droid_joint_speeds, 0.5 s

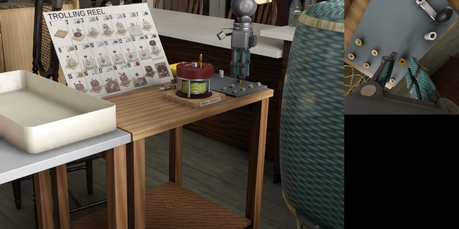R joints 159 43 13 125 -59 -56 22, 577 -337 47, 0 0 -100, 30 -95 0, 34. Torso joints 438. Camera -363 1101 473, 62 -71 -33, -75 -66 1

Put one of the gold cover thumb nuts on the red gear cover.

[-0.06, 0.00, 0.00, 0.01, -0.05, 0.05, 0.03, 0.73, 0.000]
